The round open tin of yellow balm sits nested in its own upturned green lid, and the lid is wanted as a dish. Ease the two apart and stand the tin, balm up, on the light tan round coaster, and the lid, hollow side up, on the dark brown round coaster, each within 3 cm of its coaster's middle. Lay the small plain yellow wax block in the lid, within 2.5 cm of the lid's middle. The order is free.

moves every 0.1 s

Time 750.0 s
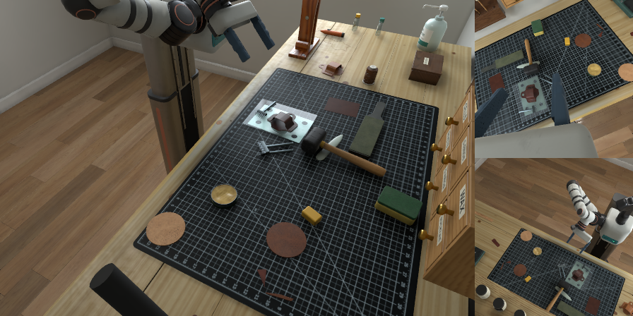C545 R506598432554567449438491422096e414564439

R502500501
R502497501
R501492501e500494499
R501485502e501487497
R502479502e500479500
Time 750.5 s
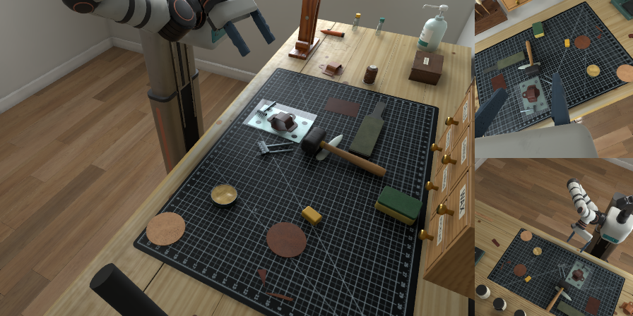C545 R506592432554567449438491422096e414561439

R502474502e498475505
R502477502e499478502
R502479501e500481499
R502480501e500482498
R502481501e501483497
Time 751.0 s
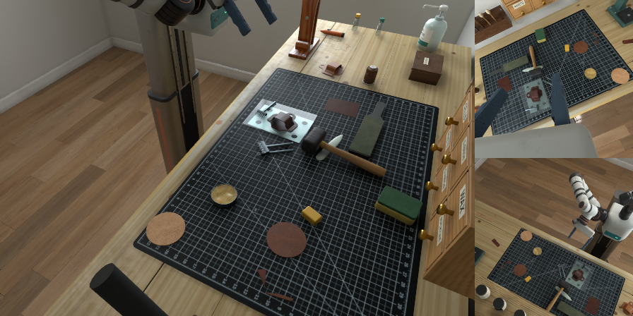C545 R506581432554567449438491422096e414547441

R502481502e501482497
R501480502e501481498
R501480501e501482497
R502482501e501484495
R502487501e503489490
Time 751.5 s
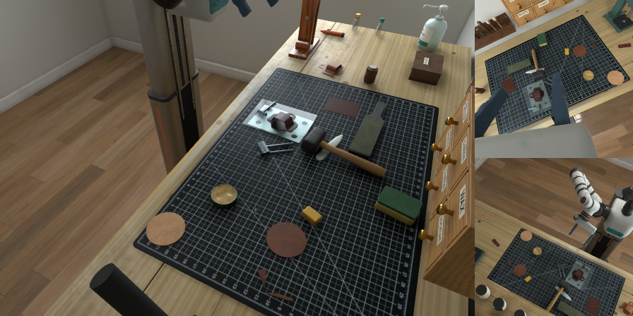C545 R506569432554567449438491422096e414537440

R502494501e502496492
Re501500497
hold
hold
R508506494501500502500
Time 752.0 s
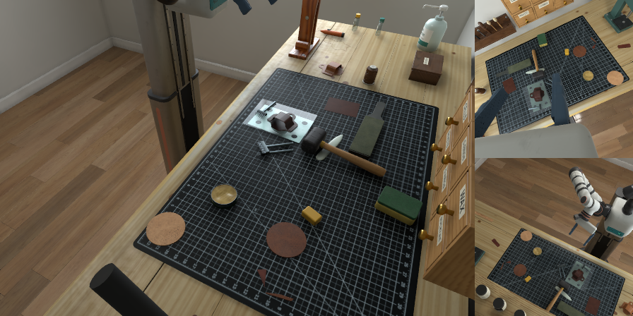C545 R506569431554567449438491422096e414535439

R516515486503500503500
R524525477504499504500
R528531471505499504500
R527534469506499503500
R524534469505499502500
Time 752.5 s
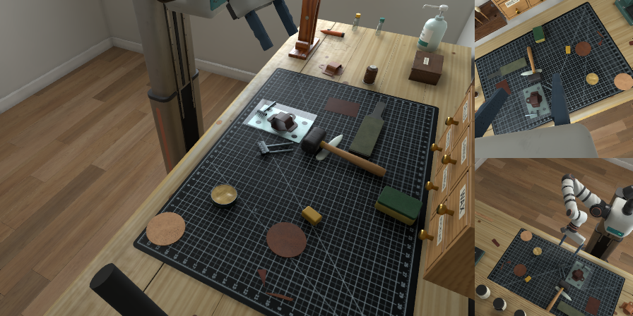C545 R519585416550575457439495421096e426539428

R522535469505498501500
R520536469505498500500
R517538468504498498500
R514539467503498497500
R511539467503498496500
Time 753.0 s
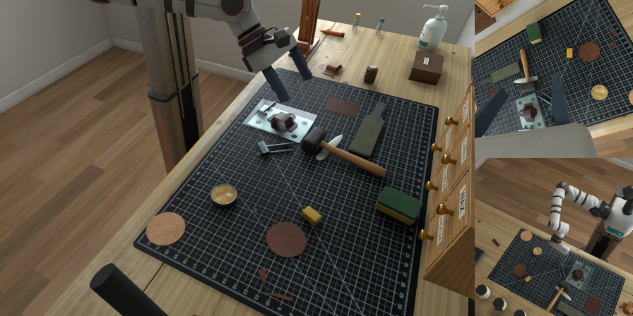C545 R528606397553578465442503419096e434548420

R509539468503498494500
R504540469502498493500
R498541469501499492500
R492540471499501492500
R489537473497503492500
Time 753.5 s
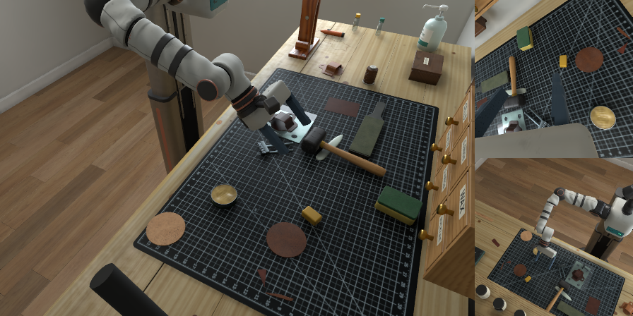C545 R527629380563570467444512418096e436559417

R487529480494503488500
R488521490492502485500e477542507
R491514499493501487500e481534509
R490509499493503491500
R491506499494504492500
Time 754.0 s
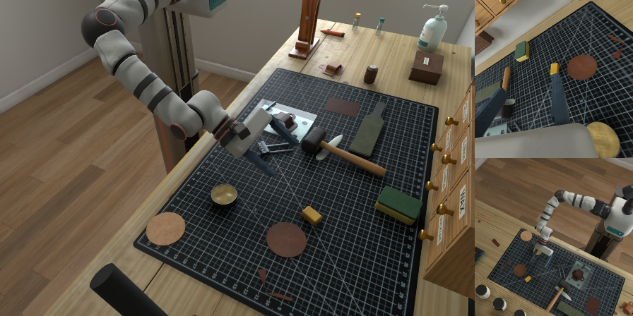C545 R520638375575550457443515419096e429574419

R492507503494504492500
R491509507492504490500
R488509510491506487500
R486508513490508487500
R486508516490510489500
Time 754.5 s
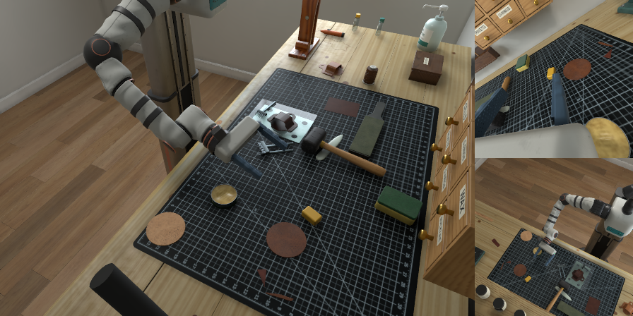C545 R514644379577526441437514424096e420593430

R485507515493513492500
R483506511497515496500
R482507505504513502500
R482508501509512505500
R481508502507514505500
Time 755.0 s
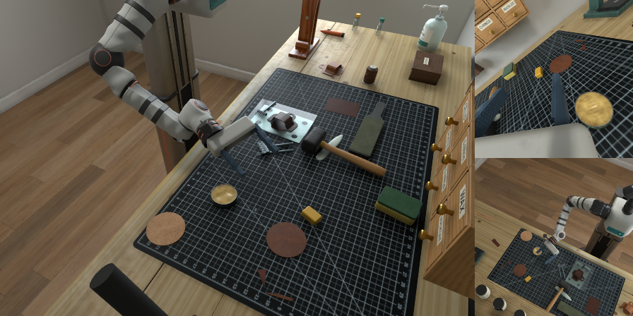C545 R504648382559527424419517443096e415604443

R479506505505516505500
R479504507505517505500
R480503507505517505500
R481503506505517505500
R482504506506516506500
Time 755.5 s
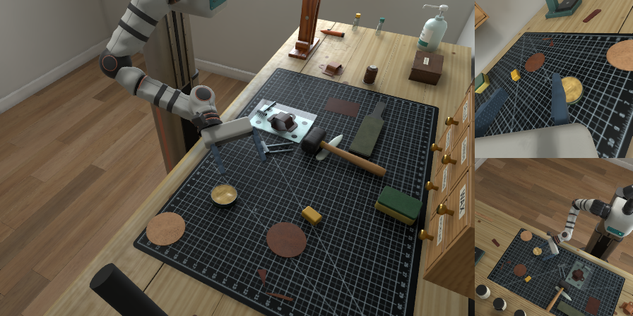C545 R492650385529540413404512474096e415613456

R483505507507516507500
R483505507508516507500
R484506508508515506500
R485506508508514506500
R489503506506511505500
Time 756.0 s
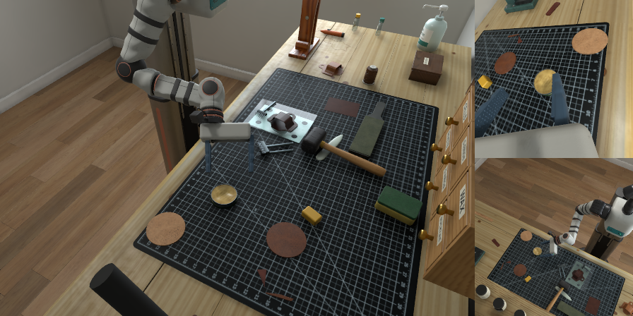C545 R482654389499555417400502502096e422621463

R493502504504507503500
hold
hold
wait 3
R502499501
hold
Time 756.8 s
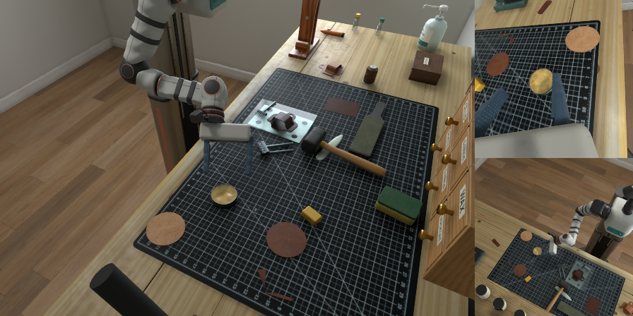C545 R481654390495557418400500506096e424623464

hold
R501501500500500501488
R501508496
R502515490
R502520486
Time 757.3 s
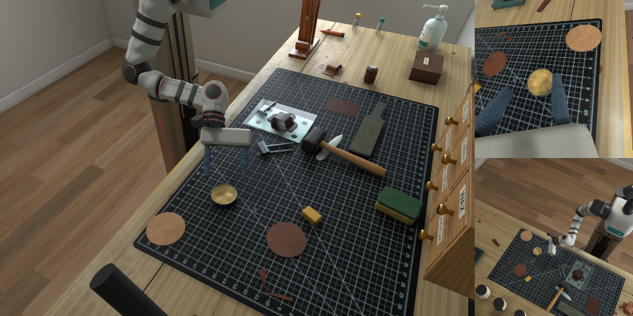C545 R482657388494557418400499507084e426623463

R501522486501500500500
R501517489
R501511494
R500505498
hold
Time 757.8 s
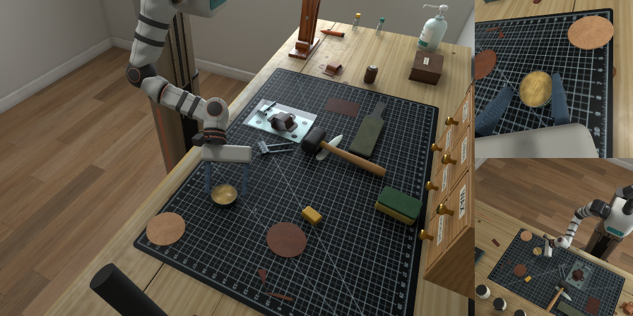C545 R482666382494558419400499507084e429624462

hold
hold
R501500501500500500480
hold
hold
hold
